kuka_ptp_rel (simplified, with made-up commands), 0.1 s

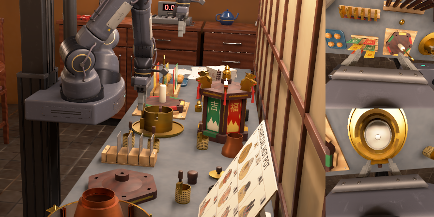R joints -29 45 14 129 -52 32 92, 263 -9 97, -1 -1 -100, -1 -100 1, 49. L joints 19 5 -7 92 -18 75 -22, 366 441 331, 0 0 -100, 0 -100 0, 110. Torso joints 529. Base. Camera 579 -1893 651, -12 95 -28, 99 13 4

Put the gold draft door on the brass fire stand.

R: PTP_REL {A1 -0.29, A2 0.48, A3 -0.48, A4 -0.02, A5 -0.48, A6 -0.51, A7 0.44}
R: GRIP(43.3)
